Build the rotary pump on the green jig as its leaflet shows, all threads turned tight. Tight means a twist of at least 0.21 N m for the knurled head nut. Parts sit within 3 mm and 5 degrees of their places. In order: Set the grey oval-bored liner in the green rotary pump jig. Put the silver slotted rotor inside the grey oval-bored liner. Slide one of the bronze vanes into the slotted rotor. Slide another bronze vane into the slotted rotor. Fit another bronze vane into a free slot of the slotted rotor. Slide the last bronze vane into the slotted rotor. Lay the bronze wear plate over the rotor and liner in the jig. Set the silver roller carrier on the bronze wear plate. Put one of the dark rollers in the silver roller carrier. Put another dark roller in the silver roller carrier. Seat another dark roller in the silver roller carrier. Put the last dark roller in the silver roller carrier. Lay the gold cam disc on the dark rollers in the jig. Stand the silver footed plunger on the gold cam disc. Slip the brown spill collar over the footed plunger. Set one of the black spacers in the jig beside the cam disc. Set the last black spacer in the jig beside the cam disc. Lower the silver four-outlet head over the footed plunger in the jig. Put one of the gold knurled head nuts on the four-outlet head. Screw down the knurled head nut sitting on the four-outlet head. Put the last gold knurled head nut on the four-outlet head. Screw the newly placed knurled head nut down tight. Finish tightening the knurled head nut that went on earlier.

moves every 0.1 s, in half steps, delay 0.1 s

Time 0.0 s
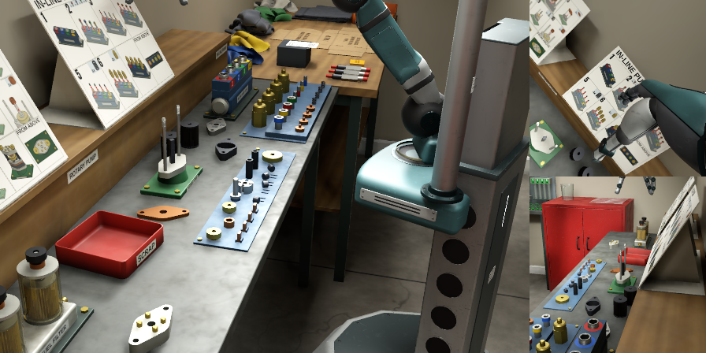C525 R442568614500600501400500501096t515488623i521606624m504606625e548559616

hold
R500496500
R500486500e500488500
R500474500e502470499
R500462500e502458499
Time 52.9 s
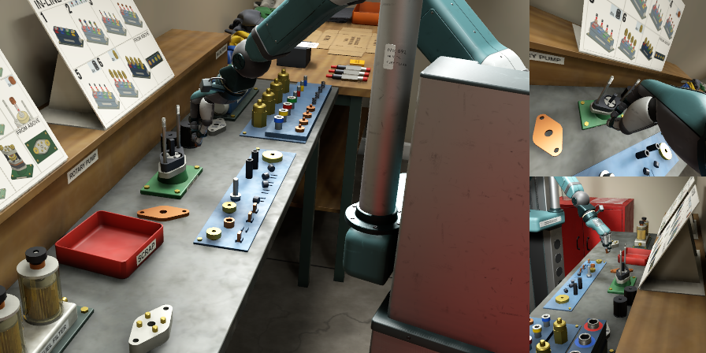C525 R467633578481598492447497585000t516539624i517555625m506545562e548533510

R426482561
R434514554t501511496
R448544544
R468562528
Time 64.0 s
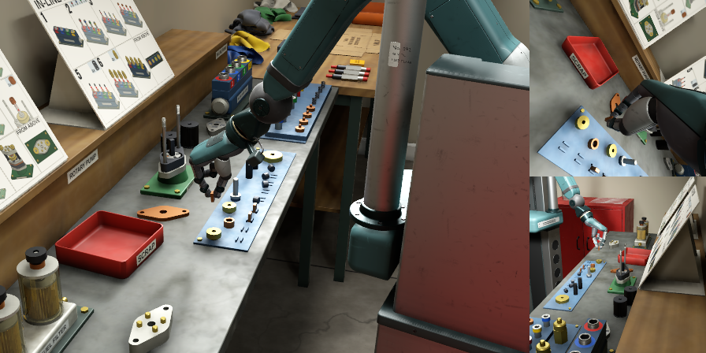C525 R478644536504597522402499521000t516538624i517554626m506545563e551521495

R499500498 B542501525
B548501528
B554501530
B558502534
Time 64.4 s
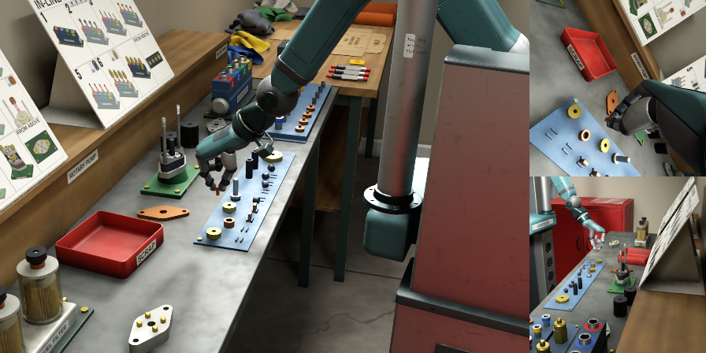C525 R481644544502597523401499514000t516538624i517554626m506545563e556521508

R500498500500500500500 B563502536
B566502537
B570503539
B572503542
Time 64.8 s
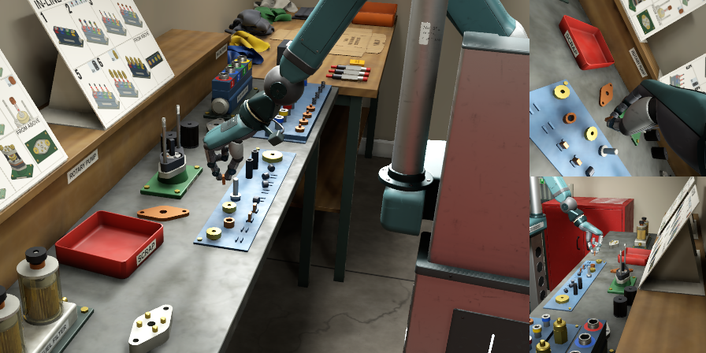C525 R483643556500597523400499503000t516538624i517554626m506545563e562521528

B574503542
B575503541
B575503542
B574503542
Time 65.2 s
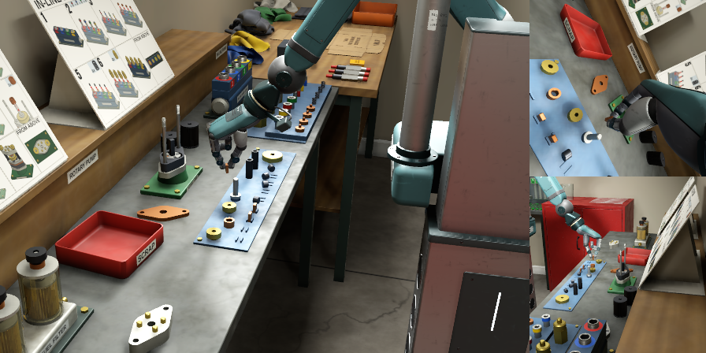C525 R483643571497597522400499490000t516538624i517554626m507545563e565521552

B572503541
B571503540
B568503538
B564503536
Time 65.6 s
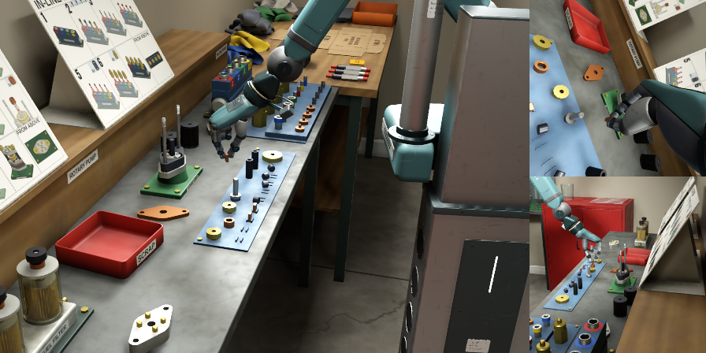C525 R482643585494597522402499478000t516538624i517554626m506545563e566521576

B560502533
B555502529
B550502528
B544502525
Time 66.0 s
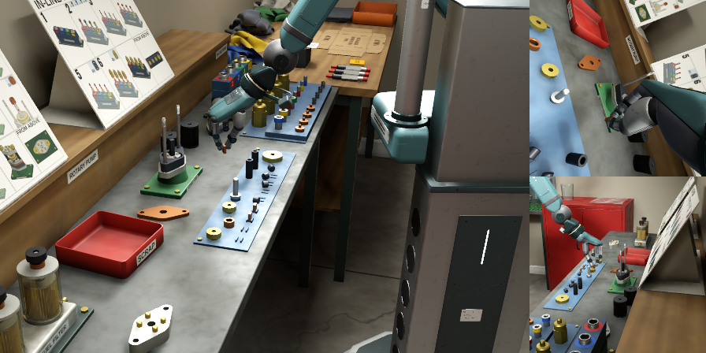C525 R480643596492597521405499469000t516538624i517554626m506545563e564521597

B537501520
R500500500 B531501516
R501500502 B524501513
B517501509
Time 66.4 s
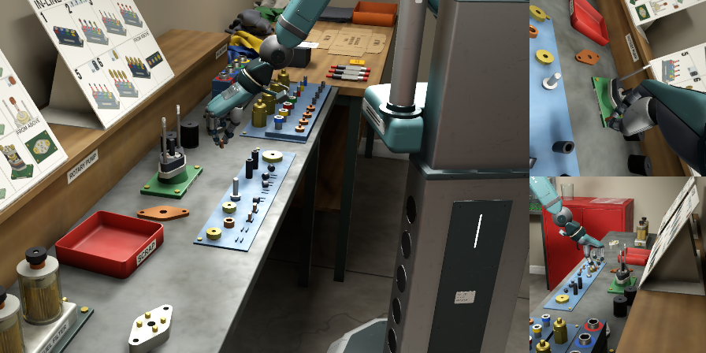C525 R478643603491597521407499463000t516538624i517554626m506545563e562521610

B509501504
Rt503511496
hold
hold
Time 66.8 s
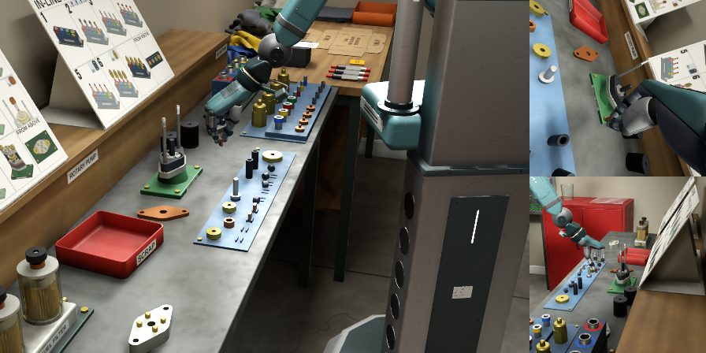C525 R478644606491597521407499462000t516538624i517554626m506545563e561521614

hold
hold
hold
hold
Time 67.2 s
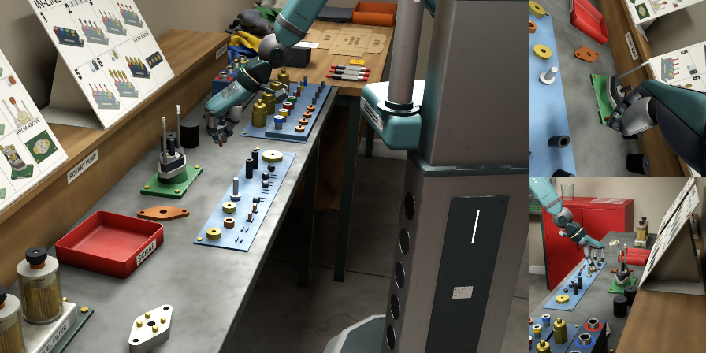C525 R478644605491597521408499462000t517538624i517554626m506545563e561521614

hold
R487490498 B500500500
R471476494501498502500
R454464490501498504500t501510497
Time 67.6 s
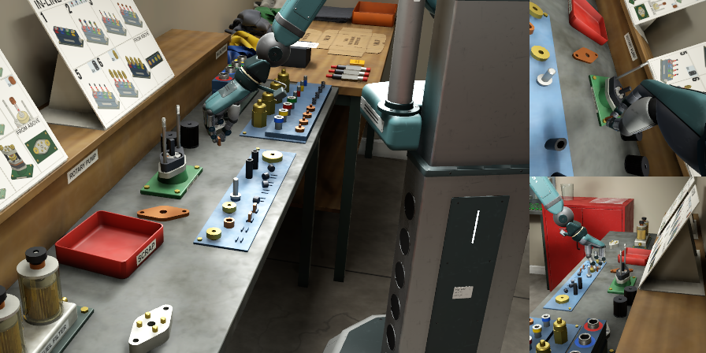C525 R476642604490597521408499462000t517538624i517554626m506545563e561521614

R438452488499498504500
R427446485499498504500
R418450484500496506500
R418482484500496506500
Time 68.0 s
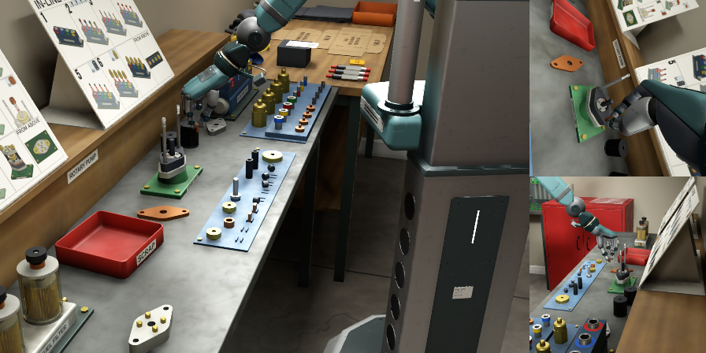C525 R463632601487597521408496460000t517538624i517554626m506545563e560522613

R427518485500498506500
R451548489
R477560494
R495554497
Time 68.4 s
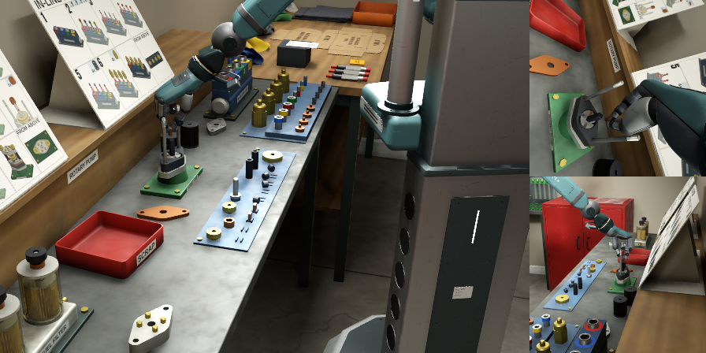C525 R449637599484597521409494459000t516538624i517554626m506545563e551530611

R500540500
R500520500
hold
R502500499
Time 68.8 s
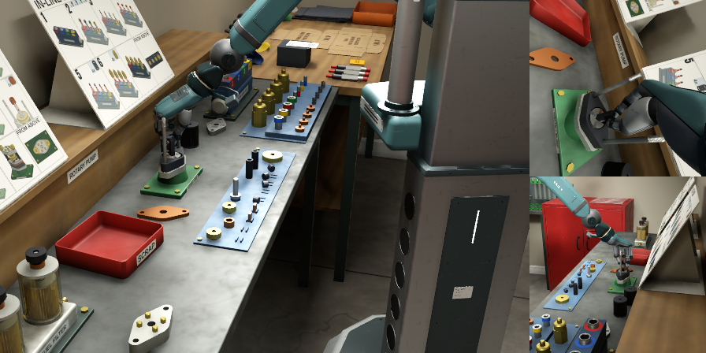C525 R449644598484597520409493459000t516538624i517554626m506545563e547535611

hold
R501498502
R501486502
R500470500
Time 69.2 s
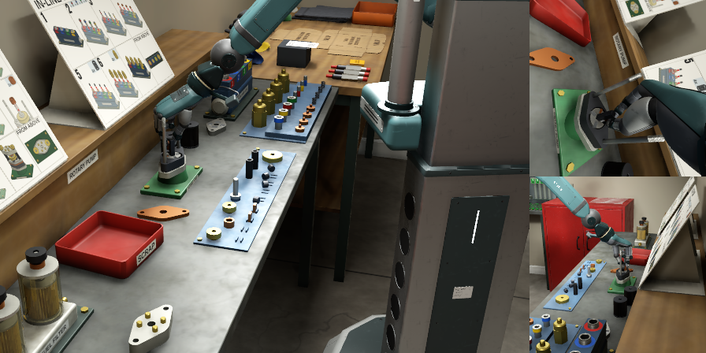C525 R449644599484597520409493459000t516538624i517554626m506545563e547535611

R502450499
R502436499
R500426500
R500422500
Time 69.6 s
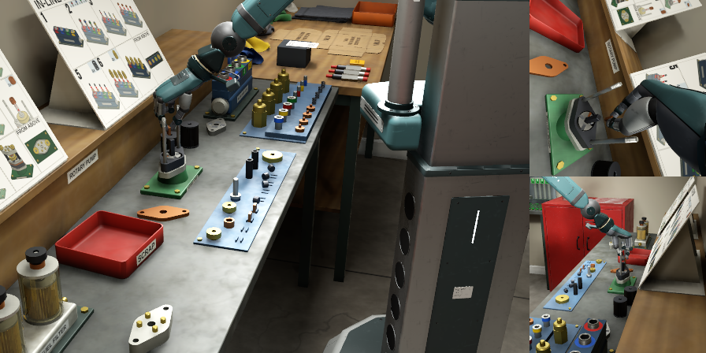C525 R449633598484597520409493459000t516538624i517554626m506545563e551530611

R500428500
R501440502
R501456502
R500470500
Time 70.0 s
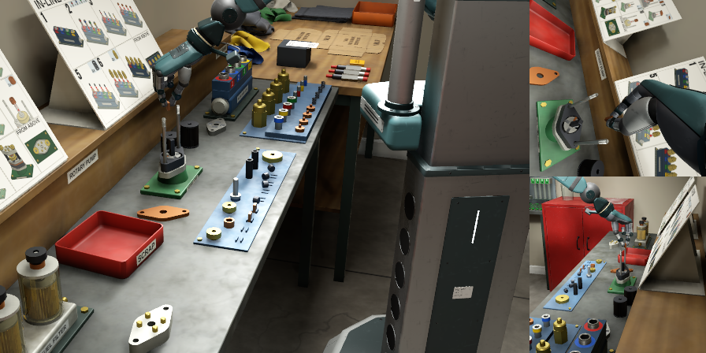C525 R449619599484596520409493459000t516538624i517554626m506545563e557524612

R500484500
hold
hold
R500500500
B501500501
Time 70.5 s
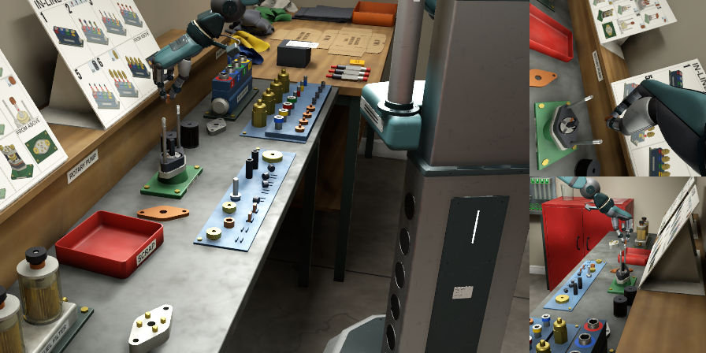C525 R449616599484597520409493459000t516538624i517554626m506545563e559523612

B510500508
B523500521
R501500502 B534501529
B534501527
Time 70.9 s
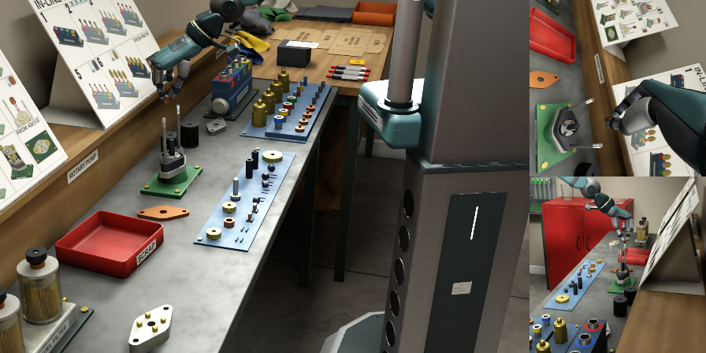C525 R449616597483596520411493455000t516538624i517554626m506545563e558523615

B523500517
R499500498t500511497
hold
hold
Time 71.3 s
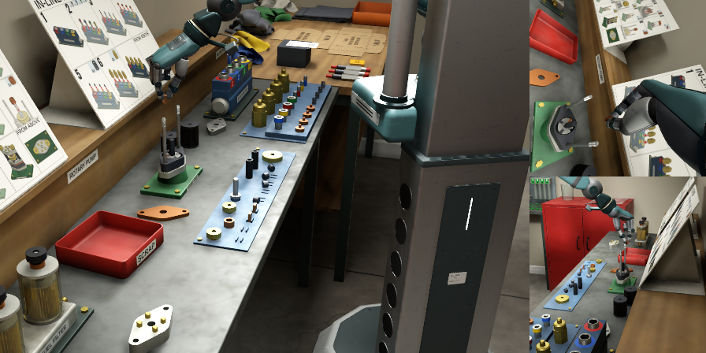C525 R447616599482597519413493452000t516538624i517554626m506545563e556523622

hold
hold
hold
R502514499498502501500 B500500500
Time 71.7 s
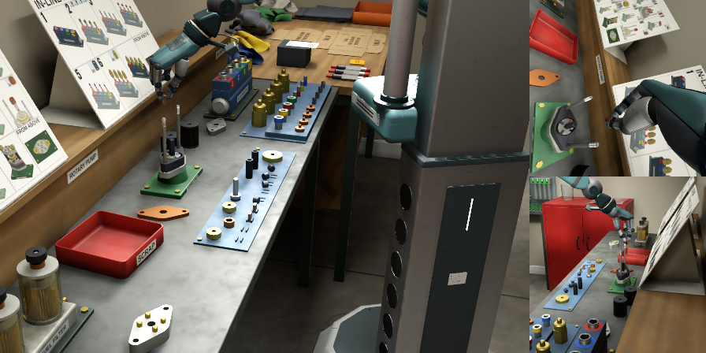C525 R447616598482597519413493452000t516539625i517554626m506545563e556523621

R504530501496504499500
R505548503493508498500
R507560504491510498500
R507572504493508498500
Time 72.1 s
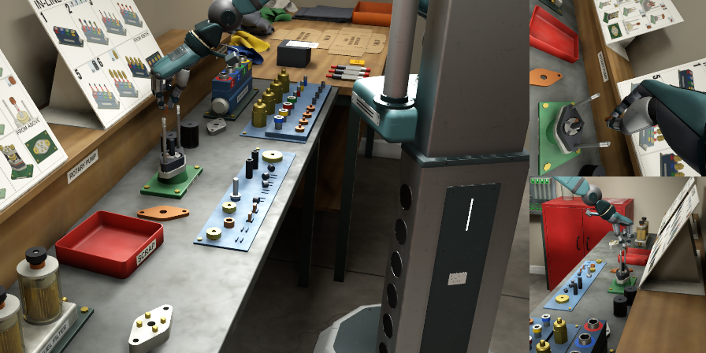C525 R448623598484597516411492456000t516539625i517554626m506545563e554525621

R505576503496506499500
R502570501
R502558499498502501500
R502542499
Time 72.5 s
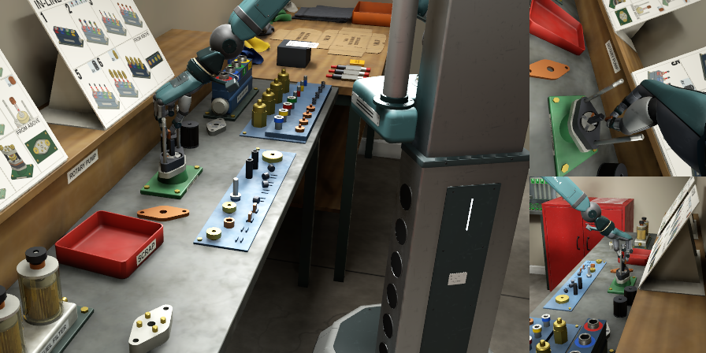C525 R449638599485598514409492459000t516539625i517554626m506545563e548530620

R502530499
R500516500
hold
hold
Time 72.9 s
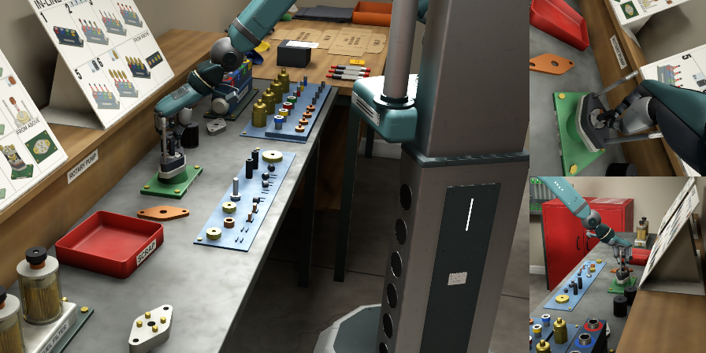C525 R449644599485598514409491460000t516539625i517554626m506545563e545534619

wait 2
R500506500503496497500
R500510500507494494500
R500510500
R500506500501498498500
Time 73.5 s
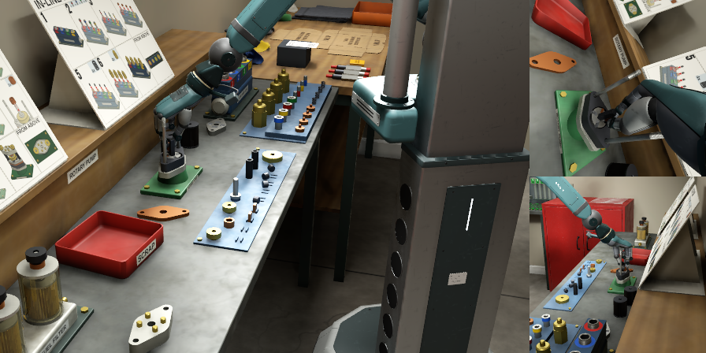C525 R449645599486598516410494457000t516539625i517554626m506545563e544535619

R502504499
R500504500
R500506500
hold
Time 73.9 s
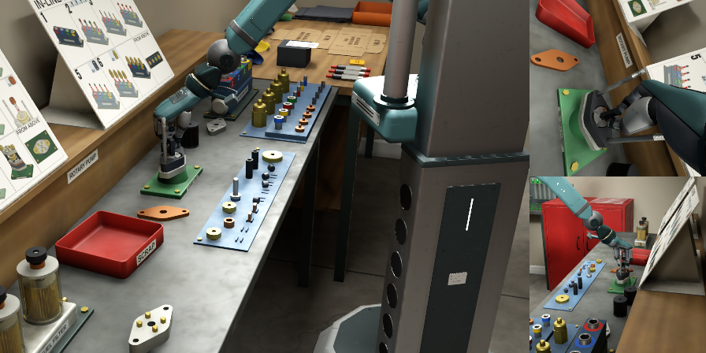C525 R449646599487598516410496457000t516539625i517554626m506545563e544535619

R500502500
hold
hold
hold
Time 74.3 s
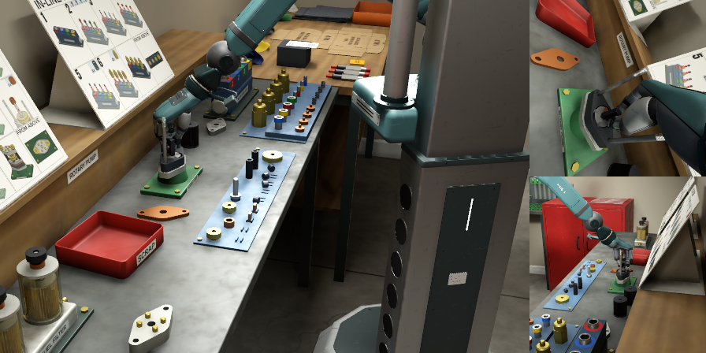C525 R449647599487598516410496457000t516539625i517554626m506545563e543536619

Rt501505498i501494498
Rt501500500i500499500
Rt500498500i500502500
Rt500496500i500504500
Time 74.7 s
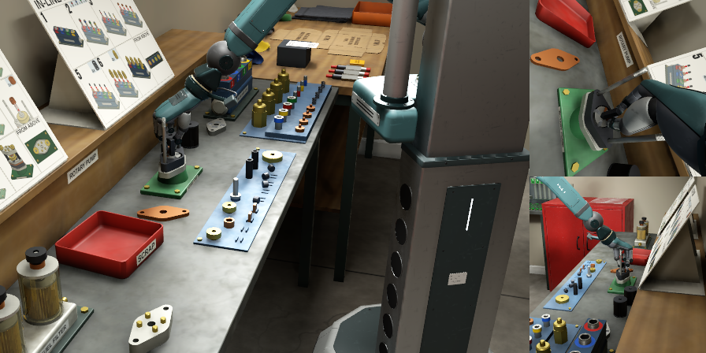C525 R449647599487598516410496457000t516538625i517555626m506545563e543536619

hold
Ri500503500m500500501
Ri499502500m500500502
Rm500499507
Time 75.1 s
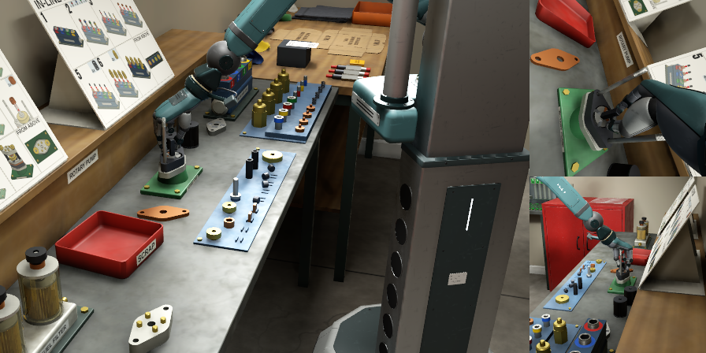C525 R449647599487598516410496457003t516534625i517559626m506545563e543536619

R502490499t499500500m500499504
R502472499m500499507
R500446500t499497500i499503500m500500505
R500422500t500497500m500500505
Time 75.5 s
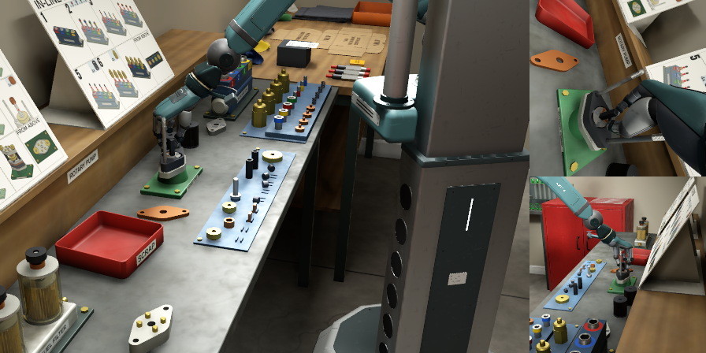C525 R449645599487598516410496457003t515534625i516560626m507543569e545534619

R505404503
R514396506498502499500
R536412517495508497500
R565444531491516496500
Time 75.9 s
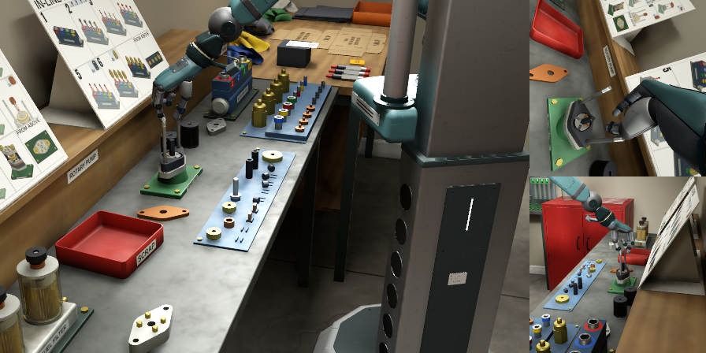C525 R450626599488598516410495457007t515531625i515563626m507543574e553525621

R584488540487520498500
R591524543486522496500
R586552540488522495500
R577568536488520495500
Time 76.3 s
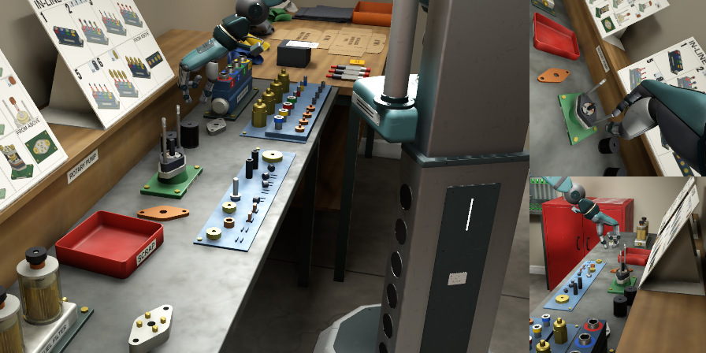C525 R466621606491599509405494470007t515531625i515563626m507543574e566516625

R563574530491516496500
R544572523493512498500
R525564514
R512552507499504498500
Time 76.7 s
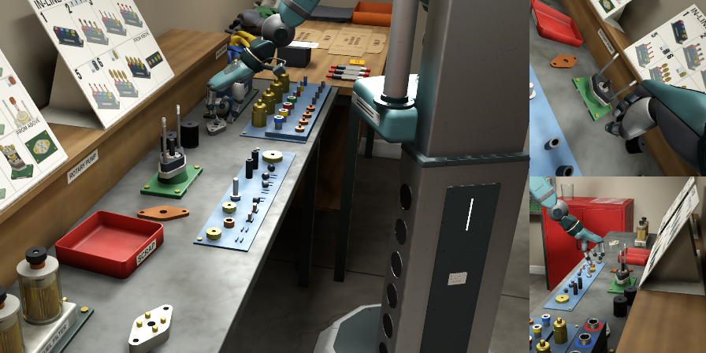C525 R480636612494600503402494482007t515531625i515563626m507543574e565516627

R505532503
R502512501500500500500
hold
hold
